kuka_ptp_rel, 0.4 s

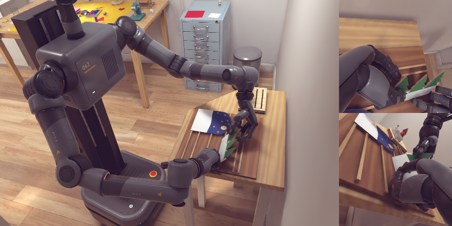R joints 32 32 -27 69 -87 60 101, 604 -63 5, 18 29 -94, 15 94 32, 0, tips 35 77 94, 29 107 122, 6 40 65, -13 37 59. L joints 40 23 -18 81 62 -84 67, 648 68 71, -34 -79 -51, -76 -9 64, 22, tips 17 -28 123, 25 -66 124, 6 -66 124, -13 -40 66. Torso joints 574. Base. Camera 836 -617 805, -43 62 -65, 87 48 -11

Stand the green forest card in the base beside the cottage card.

R: SET_index({index_x 0.0, index_y 2.9, index_z -0.2})
L: PTP_REL {A1 -3.78, A2 0.85, A3 -0.55, A4 7.00, A5 -4.15, A6 3.46, A7 0.38}
L: GRIP(11.7)
L: SET_thumb({thumb_x -0.1, thumb_y -3.7, thumb_z 0.0})
L: SET_index({index_x -0.4, index_y 6.9, index_z 0.0})
L: SET_middle({middle_x 0.0, middle_y 5.5, middle_z 0.1})
